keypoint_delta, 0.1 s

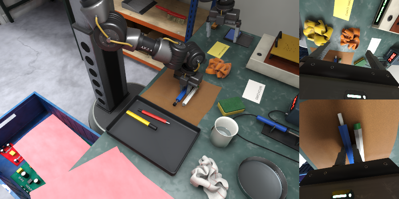R 160 724 611, 0 100 0, 82 0 -57, 21. L 319 567 793, 14 98 -10, 81 -17 -55, 110. Base. Camera 741, 0 79 61, 100 0 0

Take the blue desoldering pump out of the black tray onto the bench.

R500500500505500497495500503 B500500500
